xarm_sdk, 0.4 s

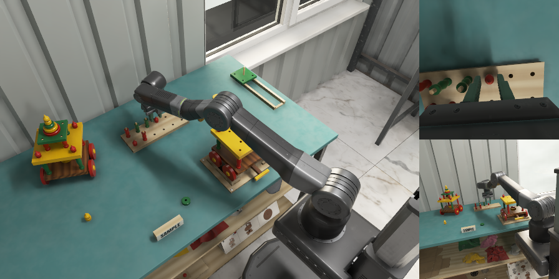R 856 143 46, 18 -1 -98, -7 -100 0, 32. Base. Camera -104 663 1131, 49 -43 -76, -66 -75 0
arm.set_servo_cartesian([855.5, 142.8, 46.0, -179.9, -10.2, -3.7])
arm.set_gripper_position(249)
base.move(0.0, 0.0, 0.0)

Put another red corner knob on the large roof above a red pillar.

arm.set_servo_cartesian([854.5, 142.6, 33.1, -179.9, -10.2, -3.7])
base.move(0.1, 0.0, 0.0)
